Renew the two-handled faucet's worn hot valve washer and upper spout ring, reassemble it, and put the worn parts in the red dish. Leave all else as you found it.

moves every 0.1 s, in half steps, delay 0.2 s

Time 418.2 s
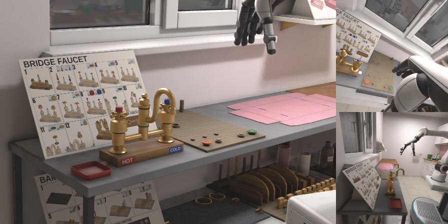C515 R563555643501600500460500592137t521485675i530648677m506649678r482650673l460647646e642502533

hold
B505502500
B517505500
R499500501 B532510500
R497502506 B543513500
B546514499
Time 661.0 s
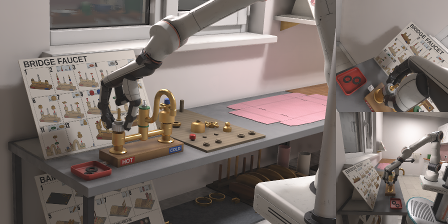C515 R470613629499600499415500553030t522540677i534591679m509591678r486561580l469559572e587504580

R504500499501544499500
R504500499500550497500
R503500500500556497500
R504500499501560499500
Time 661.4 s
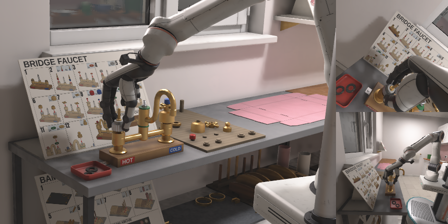C515 R470613629499600499437500578030t522540677i534591679m509591678r486561580l469559572e584505578

R504500499503562497500
R504500499502562496500
R504500499500562497500
R504500499499562499500
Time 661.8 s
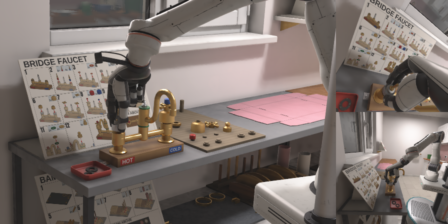C515 R470613629499600500479500598030t522539677i534591679m509590678r486561580l469559572e575508577

R504500499500562497500
R504502499499558496500
R504502499497546497500
R506500500499532499500
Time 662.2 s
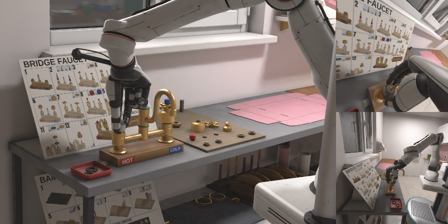C515 R470613629499600500520500598030t522539677i534591679m509590678r486561580l469559572e566513577

R506500500500516497500
hold
R504500499499500499500
hold
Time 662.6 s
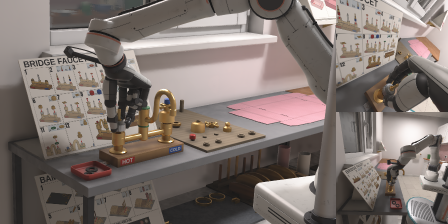C515 R470613629500600500540500592030t522539677i534590679m509590678r486561580l469559572e559519578

R503498500500500500500
hold
hold
hold
R503498500500500500500
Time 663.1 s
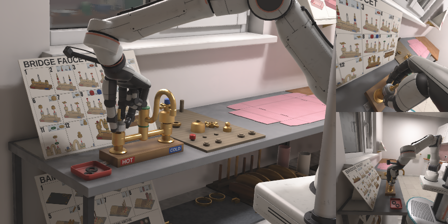C515 R470613629500600501541500591030t522539677i534590679m509590678r486561580l469559572e559519578

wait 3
R504498499500498500500t501512497i499492497m499497499
R506500500499494499500t500505499i500496499m500499500
R506502500499484499500t500499500i500501500m500501500
R506500500500472500500
R504500499499454501500t499499500i499502500m500502500
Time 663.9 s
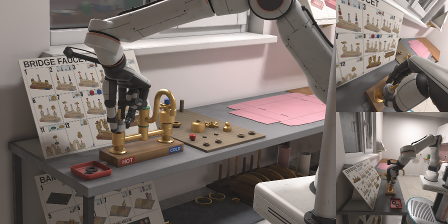C515 R470613629500600500537500593031t522538677i534591679m509590678r486561580l469559572e559519578

R503498500499440501500t499499500i500502500m500503500r501500500l499500500
R503496500501434501500t499496500i500505500m500505500r501500501l500500501
R501496499501432501500t499495499i500506499m500506500r501496504l500499502
R501496499500434503500t500498499r499497509l502497507
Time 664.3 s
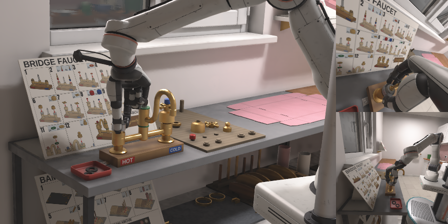C515 R470613629501600499502501600036t522536677i534593679m509593678r487561580l468559572e567513577

R501496501500434503500t500502500i500501500r499499506l501497509
R501496499500434503500r499500504
R501496499498436504500t500502500r500500503l500500504
R503496500498442504500l501500502
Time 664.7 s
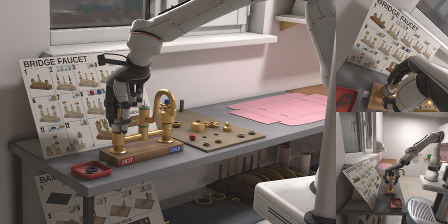C515 R470613629502600500449501586043t522534677i534598678m509598678r486558588l469556581e581506577

R501496501498452504500r500500503l501500502
R501496501500456503500r500500503
R501496501499460501500r500500503l500499501
R501496501499464501500
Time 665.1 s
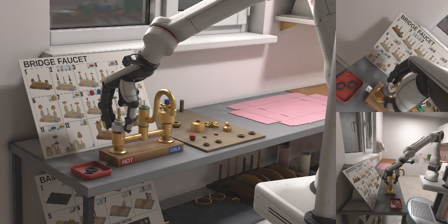C515 R470613629501600500420501560042t522535677i534598678m509598678r486557592l470556584e586504579

R500496500498466504500
R500496500498464504500
R501496501499464501500
R501496501499464501500
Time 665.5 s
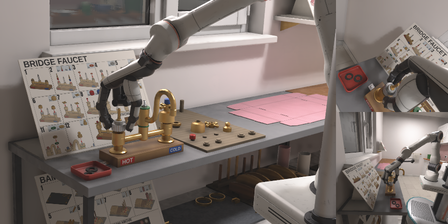C515 R470613629501600500407501536042t522535677i534598678m509598678r486557593l469555585e586505581

R501496501499464501500
R500496500499458501500
R500496500497452503500
R500498500497448503500
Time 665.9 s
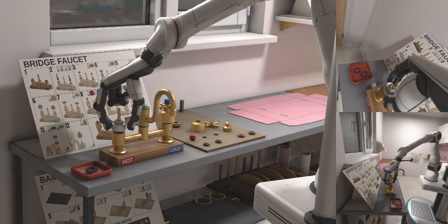C515 R470613629501600501400501509042t522535677i534598678m509598678r486557593l469555585e584506585

R500498500499442501500
R500498500499438501500
R500498500499434501500
R501498501497434500500
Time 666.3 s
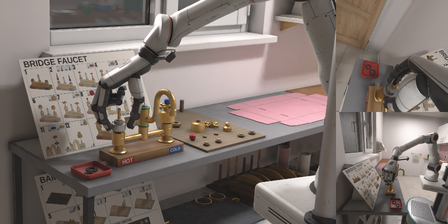C515 R470613629500600501406501466042t522535677i534598678m509598678r486557593l469555585e578510591

R500498500497434500500
R500498500497434500500
R501498499499434499500
R501500499499434499500
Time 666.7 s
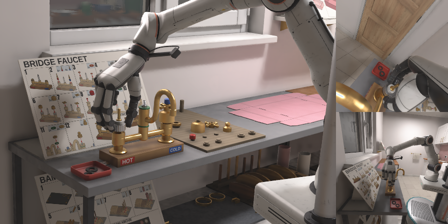C515 R469613629499600501429500430042t522535677i534598678m509598678r486557593l469555585e571516598

R501500499499434499500
R500500500499436499500
R499498499499448499500
R500500497499462496500
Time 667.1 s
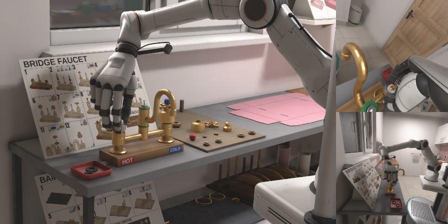C515 R469613629499600501477500403042t522535677i534598678m509598678r486557593l469555585e557530606

R503500497500480497500
hold
hold
R501498499
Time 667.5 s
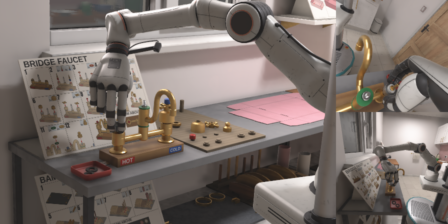C515 R469613629499600500494500400042t522535677i534598678m509598678r486557593l469555585e552536607

Rt500503500i500495500m500496500
Rt500505500i500494500m500495500
Ri500494500m500495500
Rt499500500i500493500m500495500
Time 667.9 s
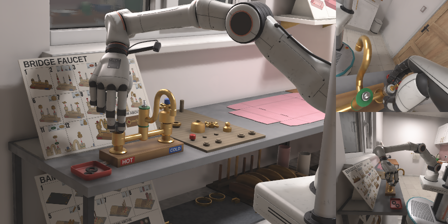C515 R469613629500600500494500400036t522538677i534594678m509595678r486557593l469555585e552537607

R501498499500504500500i500499500m500495500
R501498499500516500500t500502500i499497499m500499500
R501498501500532500500t500508499i499495499m500499499r500500499l501501499
R503496500500548500500t501513497i499493498m500497498r500500496l501501496
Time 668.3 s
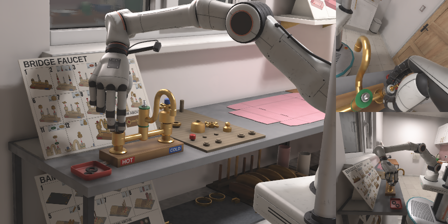C515 R469613629500600500491500400034t521537677i534592679m509591679r486557593l469555585e552536607

R503496500500560503500t502514497i499492498m500494498
R503496500500566503500r500500496l501501496
R503496500500566503500t503513497r500500496l501501496
R504496499500566503500m499495498r500500496
